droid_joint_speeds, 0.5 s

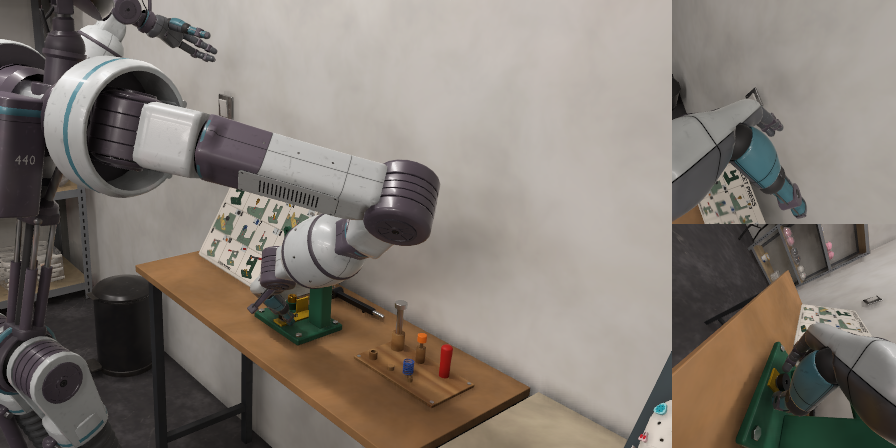R joints 84 63 -123 126 -15 -31 43, 487 -180 45, 52 -10 -85, 28 96 6, 23, tips 21 28 153, 22 88 154, 9 54 92. L joints 61 43 -4 106 61 -85 104, 756 337 645, 48 -84 -27, -71 -55 44, 119, tips 21 14 152, 30 -130 154, 6 -130 154. Torso joints 549. Base. Camera -735 -1159 837, 78 53 -33, 57 -82 5

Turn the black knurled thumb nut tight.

[0.04, 0.01, 0.02, -0.09, 0.06, 0.12, -0.02, 0.80, 0.000, 0.000, 0.000, 0.001, -0.002, 0.001, 0.000, 0.000, 0.000, 0.00, -0.01, -0.01, -0.01, -0.01, 0.00, 0.00, 0.00, 0.000, 0.000, 0.000, 0.000, 0.000, 0.000, 0.000, 0.000, 0.000, 0.000, -0.001, 0.000, 0.000]
